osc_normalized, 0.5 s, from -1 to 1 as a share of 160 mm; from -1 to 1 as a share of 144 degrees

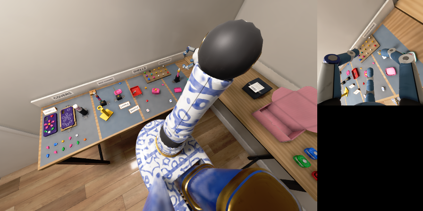R 380 -352 1077, 76 0 -65, -64 -11 -76, 60, tips 0 -38 147, 33 19 146, -33 19 147. Base. Camera -5 115 1511, 41 -27 -87, -55 -84 0

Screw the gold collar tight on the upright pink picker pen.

[-0.002, 0.001, 0.006, -0.001, -0.003, 0.001, 0.17, 0.000, 0.000, 0.000, 0.000, 0.000, 0.000, 0.000, 0.000, 0.000, 0.000, 0.000, 0.000]
